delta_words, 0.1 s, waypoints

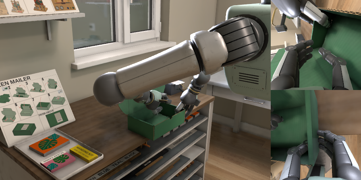R 211 573 1223, -41 90 12, 65 20 74, 5, tips 0 -11 143, 23 11 145, 0 12 145, -23 13 145. L 121 510 1214, 44 52 73, -26 86 -45, 16, tips 0 17 145, 23 -16 147, 0 -16 147, -23 -16 146. Base. Camera 1382, 0 34 94, 100 1 0

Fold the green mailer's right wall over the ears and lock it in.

R down 1 tipaway 1 tipright 1 close 5t500514494i500494498m500492497r500490496 L away 1 tipaway 1 open 1t500501501i500499500m500500500r500499500 B500501500
